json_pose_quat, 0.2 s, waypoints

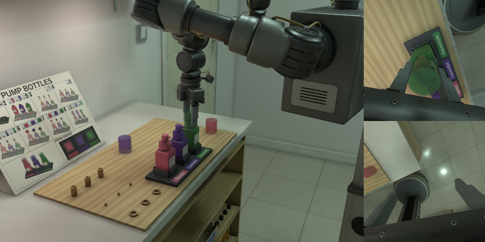R 488 -311 299, 0 0 -100, 0 -100 0, 110. L 458 163 136, 0 0 -100, -91 42 0, 46. Base. Camera -285 1118 595, 59 -72 -36, -77 -63 0
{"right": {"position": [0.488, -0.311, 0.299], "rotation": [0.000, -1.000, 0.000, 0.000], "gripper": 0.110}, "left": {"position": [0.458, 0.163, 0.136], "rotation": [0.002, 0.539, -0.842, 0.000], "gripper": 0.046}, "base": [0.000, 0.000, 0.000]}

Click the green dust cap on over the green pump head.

{"right": {"position": [0.489, -0.311, 0.298]}, "left": {"position": [0.458, 0.163, 0.127], "gripper": 0.034}}
